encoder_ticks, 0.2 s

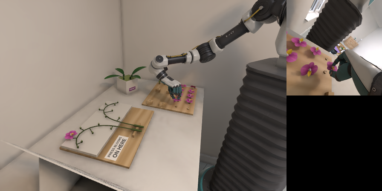R joints 8 45 74 91 -114 -120, 285 -405 875, -6 27 -96, -44 86 27, 6, tips 15 33 124, 16 63 125, 6 44 69, -10 41 62, -22 40 55. Torso joints 456. Base. Camera 899 229 1333, -46 -76 -46, -86 51 2
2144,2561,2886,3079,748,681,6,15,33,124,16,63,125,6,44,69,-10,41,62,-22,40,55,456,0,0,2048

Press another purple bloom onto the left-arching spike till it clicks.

2118,2640,2990,3167,784,825,0,15,35,124,16,61,125,6,44,69,-10,41,62,-21,40,55,456,0,0,2048
